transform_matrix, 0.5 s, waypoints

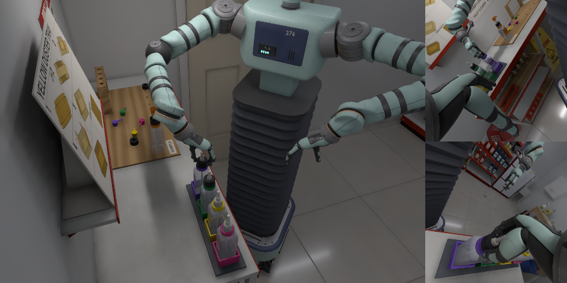R 486 -81 170, 0 1 -100, -20 98 0, 31, tips 13 17 105, 18 60 106, 4 60 105. L 337 211 182, 0 0 -100, -50 87 0, 81, tips 13 10 103, 18 -89 104, 3 -90 105. Base. Camera 1122 280 879, -68 -35 -65, -47 89 1
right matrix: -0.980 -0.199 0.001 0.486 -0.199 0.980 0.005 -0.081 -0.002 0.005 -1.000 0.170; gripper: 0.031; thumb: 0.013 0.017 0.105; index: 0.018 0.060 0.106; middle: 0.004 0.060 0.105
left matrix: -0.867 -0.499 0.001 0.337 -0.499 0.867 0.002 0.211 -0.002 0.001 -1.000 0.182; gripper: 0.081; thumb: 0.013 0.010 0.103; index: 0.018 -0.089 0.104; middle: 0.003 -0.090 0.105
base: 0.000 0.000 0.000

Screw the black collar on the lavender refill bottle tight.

right matrix: -0.891 0.454 0.005 0.487 0.454 0.891 -0.006 -0.083 -0.007 -0.003 -1.000 0.169; gripper: 0.012; thumb: 0.015 0.046 0.095; index: 0.017 0.041 0.100; middle: 0.004 0.052 0.102
left matrix: -0.867 -0.499 0.002 0.337 -0.499 0.867 0.003 0.211 -0.003 0.002 -1.000 0.182
